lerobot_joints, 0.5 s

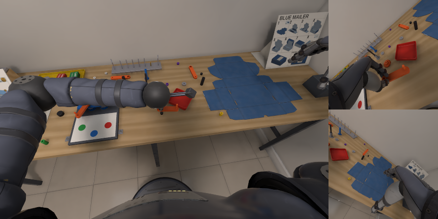R joints 45 122 -39 119 110 -51 8, 379 -479 1128, 0 0 -100, 100 0 0, 96, tips 15 -12 123, 21 106 124, 4 106 125, -13 107 122, -28 104 102. L joints 79 14 -93 115 -139 95 -82, 453 -40 930, 0 0 -100, -100 2 0, 6, tips 16 -34 124, 23 -52 125, 7 -59 126, -10 -41 57, -22 -42 51. Torso joints 697. Base. Camera 120 -11 1397, 55 -8 -83, -14 -99 0
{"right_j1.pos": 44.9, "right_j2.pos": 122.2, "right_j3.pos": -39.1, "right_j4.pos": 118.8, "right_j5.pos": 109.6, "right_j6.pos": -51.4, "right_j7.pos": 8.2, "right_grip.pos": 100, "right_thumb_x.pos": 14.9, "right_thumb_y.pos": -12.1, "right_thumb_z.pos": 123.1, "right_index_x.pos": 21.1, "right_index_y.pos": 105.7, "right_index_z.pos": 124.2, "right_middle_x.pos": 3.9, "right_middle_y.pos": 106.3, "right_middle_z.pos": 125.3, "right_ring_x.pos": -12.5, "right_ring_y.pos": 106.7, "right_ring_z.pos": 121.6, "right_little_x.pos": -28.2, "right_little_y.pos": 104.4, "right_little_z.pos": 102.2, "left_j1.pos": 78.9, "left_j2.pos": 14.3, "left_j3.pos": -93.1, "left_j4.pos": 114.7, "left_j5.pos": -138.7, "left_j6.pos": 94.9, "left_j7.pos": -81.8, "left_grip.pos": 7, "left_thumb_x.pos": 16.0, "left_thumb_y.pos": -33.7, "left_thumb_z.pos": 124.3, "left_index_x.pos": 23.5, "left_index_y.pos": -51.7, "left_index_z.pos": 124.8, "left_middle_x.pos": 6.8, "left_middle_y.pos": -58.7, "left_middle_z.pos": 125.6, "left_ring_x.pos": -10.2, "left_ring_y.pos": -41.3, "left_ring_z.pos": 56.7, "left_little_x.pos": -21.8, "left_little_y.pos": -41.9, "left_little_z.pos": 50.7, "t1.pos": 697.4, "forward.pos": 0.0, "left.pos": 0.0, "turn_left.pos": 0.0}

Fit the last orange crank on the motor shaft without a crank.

{"right_j1.pos": 44.9, "right_j2.pos": 122.3, "right_j3.pos": -39.1, "right_j4.pos": 118.8, "right_j5.pos": 109.5, "right_j6.pos": -51.4, "right_j7.pos": 8.2, "right_grip.pos": 100, "right_thumb_x.pos": 14.9, "right_thumb_y.pos": -12.0, "right_thumb_z.pos": 123.1, "right_index_x.pos": 21.1, "right_index_y.pos": 105.6, "right_index_z.pos": 124.3, "right_middle_x.pos": 3.9, "right_middle_y.pos": 106.3, "right_middle_z.pos": 125.3, "right_ring_x.pos": -12.6, "right_ring_y.pos": 106.7, "right_ring_z.pos": 121.6, "right_little_x.pos": -28.2, "right_little_y.pos": 104.3, "right_little_z.pos": 102.2, "left_j1.pos": 82.1, "left_j2.pos": 37.1, "left_j3.pos": -92.4, "left_j4.pos": 118.8, "left_j5.pos": -135.2, "left_j6.pos": 77.7, "left_j7.pos": -100.9, "left_grip.pos": 0, "left_thumb_x.pos": 15.2, "left_thumb_y.pos": -47.5, "left_thumb_z.pos": 120.4, "left_index_x.pos": 22.6, "left_index_y.pos": -48.4, "left_index_z.pos": 123.6, "left_middle_x.pos": 6.1, "left_middle_y.pos": -49.5, "left_middle_z.pos": 121.5, "left_ring_x.pos": -10.2, "left_ring_y.pos": -43.3, "left_ring_z.pos": 55.7, "left_little_x.pos": -21.4, "left_little_y.pos": -42.0, "left_little_z.pos": 50.5, "t1.pos": 697.2, "forward.pos": 0.0, "left.pos": 0.0, "turn_left.pos": 0.0}
